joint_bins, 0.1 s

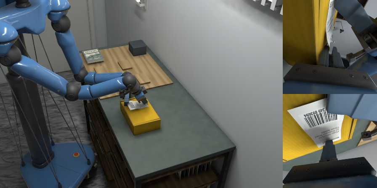R joints -25 45 64 19 -85 -14, 663 140 91, 21 46 -86, -69 70 20, 0. L joints 10 8 94 79 -78 -163, 570 86 90, 41 -90 -14, 11 -11 99, 14. Torso joints 681. Base. Camera 1209 -1178 1189, -32 74 -59, 92 40 1

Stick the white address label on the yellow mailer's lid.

128 128 129 128 127 128 1 128 123 137 127 128 132 53 128 128 128 128
